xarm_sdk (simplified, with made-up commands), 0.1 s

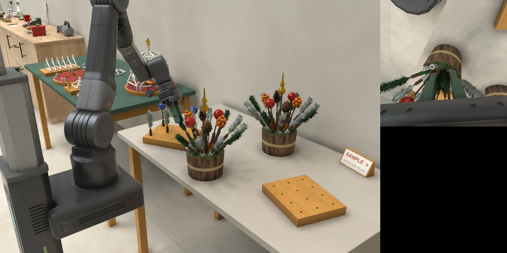R 450 85 194, 5 -51 -86, 81 52 -26, 25. Base. Camera -312 -1103 756, 52 76 -39, 82 -57 -3
arm.set_servo_cartesian([450.0, 85.1, 194.3, -163.1, 26.2, 130.5])
arm.set_gripper_position(190)
base.move(0.0, 0.0, 0.0)

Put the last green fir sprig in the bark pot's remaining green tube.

arm.set_servo_cartesian([450.1, 84.4, 193.9, -163.2, 26.3, 130.4])
arm.set_gripper_position(355)
base.move(-0.1, 0.1, 0.0)
